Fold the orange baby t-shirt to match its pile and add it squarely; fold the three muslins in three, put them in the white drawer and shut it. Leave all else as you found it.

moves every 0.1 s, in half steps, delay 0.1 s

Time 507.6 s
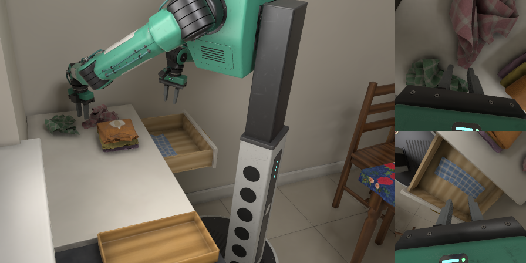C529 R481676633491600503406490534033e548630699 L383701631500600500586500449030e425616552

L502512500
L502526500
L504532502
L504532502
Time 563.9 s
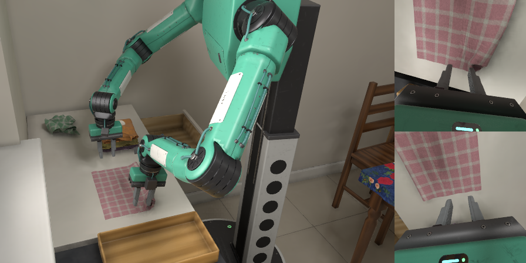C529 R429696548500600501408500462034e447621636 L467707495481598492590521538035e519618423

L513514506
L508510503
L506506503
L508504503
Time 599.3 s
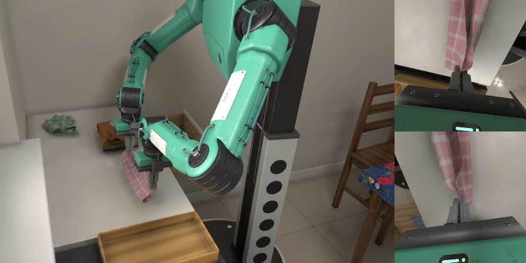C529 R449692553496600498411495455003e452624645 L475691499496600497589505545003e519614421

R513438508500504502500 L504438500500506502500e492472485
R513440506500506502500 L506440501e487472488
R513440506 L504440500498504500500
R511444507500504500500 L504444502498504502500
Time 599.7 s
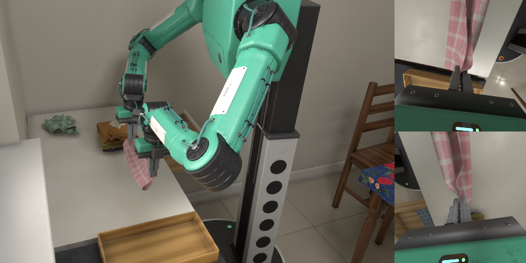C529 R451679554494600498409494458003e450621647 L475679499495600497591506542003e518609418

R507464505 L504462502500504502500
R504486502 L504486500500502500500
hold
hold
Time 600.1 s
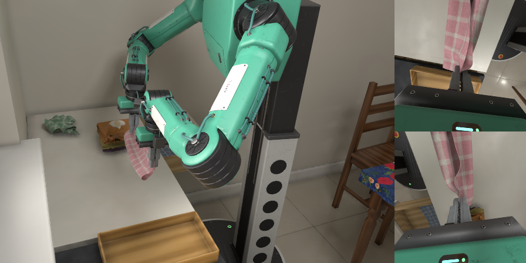C529 R452672554494600498409494460003e449619648 L476671499494600497592507540003e517606417

L500500502
R502500502
hold
hold
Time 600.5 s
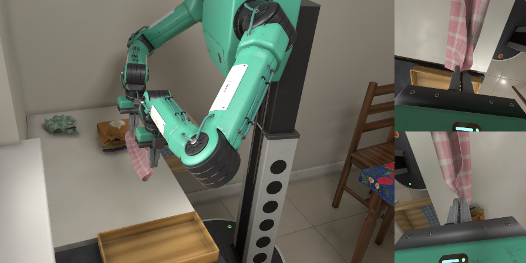C529 R452672554495600498409494460003e449619647 L476671499494600497592506540003e517606417

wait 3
B499500495
B498499486
B496498475
B494497464
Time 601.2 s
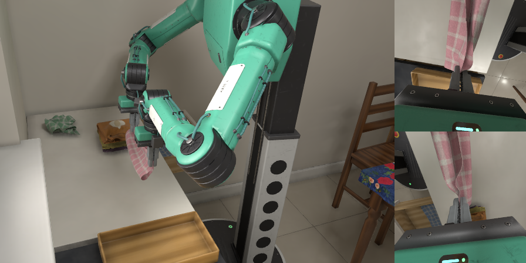C529 R453672557494600498408494462003e451620650 L475671502494600497593506537003e514606418

B492496454
B491495445
B490495438
B488495431
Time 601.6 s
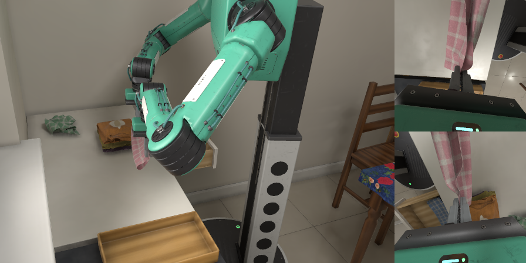C529 R456672574494600499403494476003e465620664 L470671516494600498597506524003e499606426

B487494425
L504498500 B487494421
B486494418
B486494418
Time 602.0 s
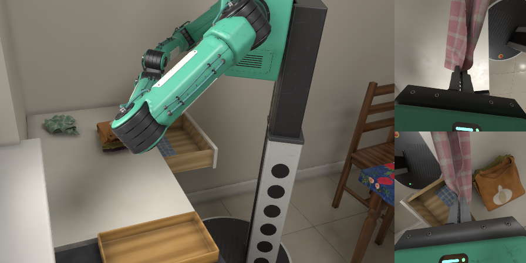C529 R466672599494600500400494498003e494620684 L467671539493600500600507502003e476606444

B486493419
B487494422
B487494425
B489495431
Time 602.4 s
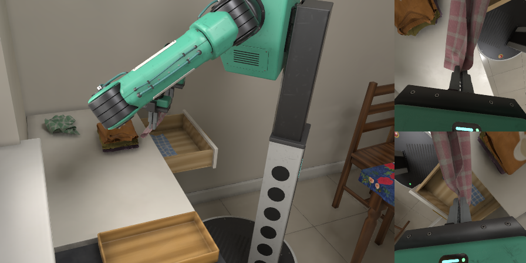C529 R482672622494600501402494521003e530620699 L469671564494600501597506478003e456606470

B490495438
B491496446
B492496455
B494497465
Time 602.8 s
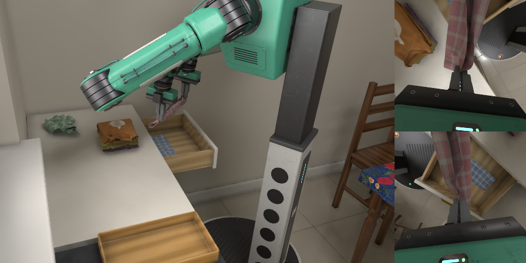C529 R498672637495600502408494538003e559620704 L474671582494600502592506462003e444606493

B496498475
B498499487
hold
hold
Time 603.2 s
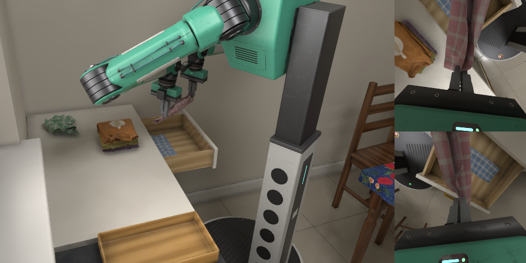C529 R504672641495600503410494544003e572619705 L477671588494600502590507456003e441606503

hold
hold
hold
R488508517500488500500 L511508511500488500500
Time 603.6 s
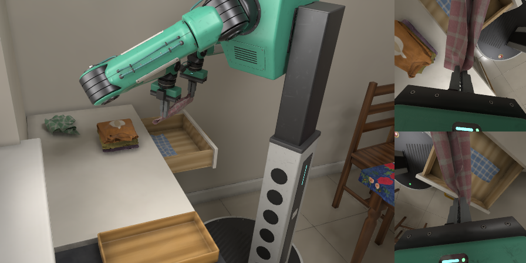C529 R504672641495600503410494543003e572619705 L477671588494600503590507456003e441606503

R472518535500478500500 L520518522500478500500
R465522544500472500500 L523522529500474502500
R465522542500472502500 L523522529500472502500
R465520540500472502500 L523522527500472500500
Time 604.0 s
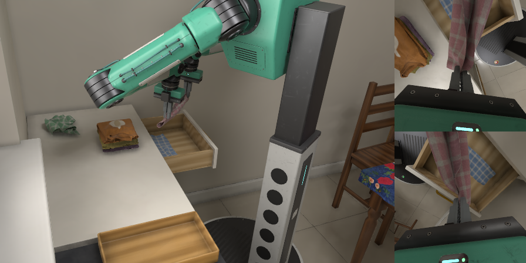C529 R498676648495600502404494529003e571617706 L480675592493600501595507470003e442611508

R465520540500472502500 L523522527502472500500
R465520542502472502500 L521522527502472500500
R467522540502472502500 L523522527500472500500
R474524535500474500500 L527524531500474500500
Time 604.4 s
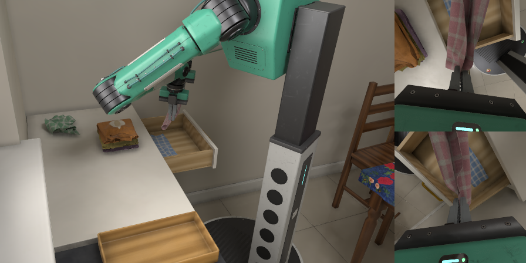C529 R490681657493600501401493509003e570614708 L485680598493600501599507491003e446619514

R478526534500476500500 L530528536500476502500
R482528530500476500500 L532530538500476502500
R485528528500476500500 L534530538500476500500
R485528528500476502500 L534528538500476500500
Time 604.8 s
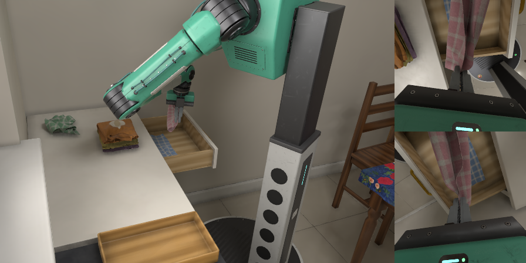C529 R485687664494600499401494490003e568612709 L491686606493600499599507509003e452627522

R485528528500476502500 L534528538500476500500e529530544
R484528530502476500500 L532528538502476500500e529528542
R485528528502476500500 L532530538502476500500e534528540
R483528528500476500500 L532530538500476500500
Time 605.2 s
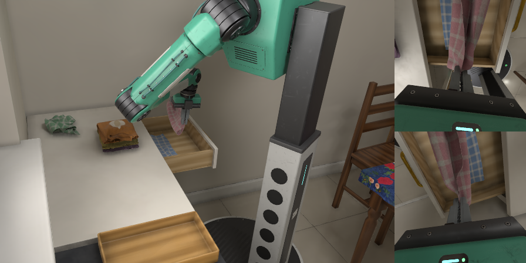C529 R482693671494600498404493473003e566612708 L497693614493600498596507526003e459634531

R485530528500478500500 L530530536500478500500
R492536517500486502500 L522536523500486500500
R501544506 L511544507
R506550501 L506550499
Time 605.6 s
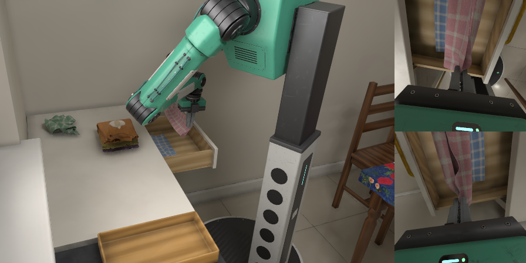C529 R479701676494600497408493461003e564612707 L503700621494600497592507539003e466639538

R504550498 L506550497502500500500
R506548499 L506550499
R504544500 L504546498
R504528500 L504528498
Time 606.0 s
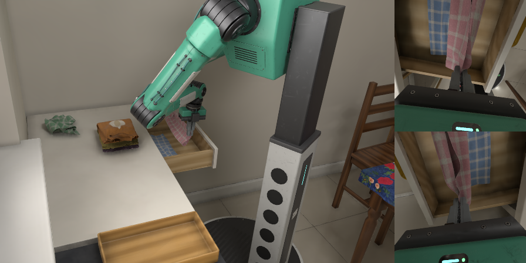C529 R480711676493600497408493461003e564617703 L504711621494600497592507539003e470642538

hold
hold
L500498498
R500498500
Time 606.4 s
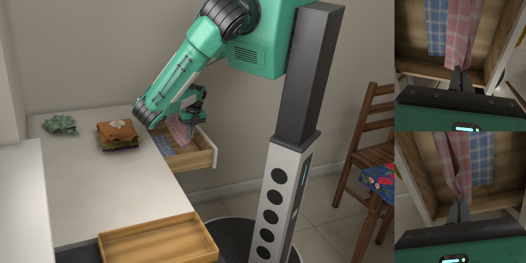C529 R481714676493600497408493461003e564619702 L504714621493600498592507538003e471642538

hold
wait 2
R502510498 L500510496
R502524498 L498524496
R502530498 L498532496e503500506
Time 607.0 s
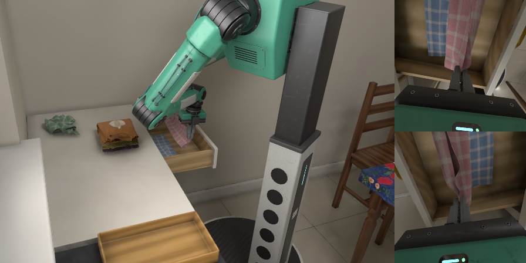C529 R480715676493600497408493461003e564619702 L504714621493600498592507539003e471643538

R502530498 L498530496
R502530498502500498500 L498528496
R502530498 L501530494
R502528498 L502532496500498498500
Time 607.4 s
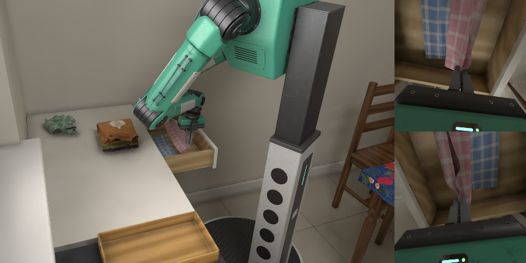C529 R481722676494600497408493461003e562622698 L503721621493600497592507538003e472643538

R506530501502500498500 L504532498
R506532503502500496500 L506532501500500496500
R506532503503500494500 L508532501503500494500
R511528505505500489500 L514530504505500489500
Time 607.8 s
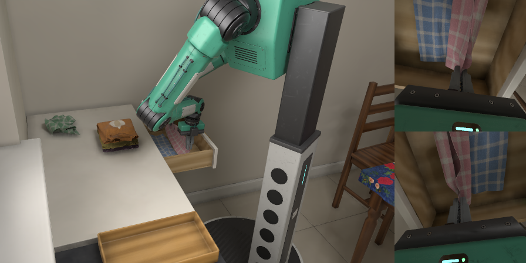C529 R482729676496600498408495461003e560625695 L503728621495600497592505539003e475645539

R519526506508500485500 L521526507508500483500
R523524509510500481500 L525524507508500481500
R527524509510500481500 L525526507508498481500
R523520509510500481500 L525522509509500479500
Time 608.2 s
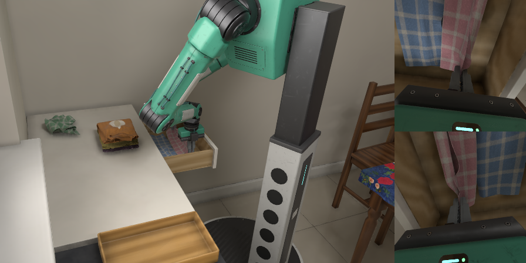C529 R485735678506600503408507461003e556627690 L507735622506600502592494539003e477646538

R523518509508500481500 L523518509509500479500
R523516511508500481500 L523516509508500481500
R523514511510500481500 L523514507508498481500
R516506504 L516508504
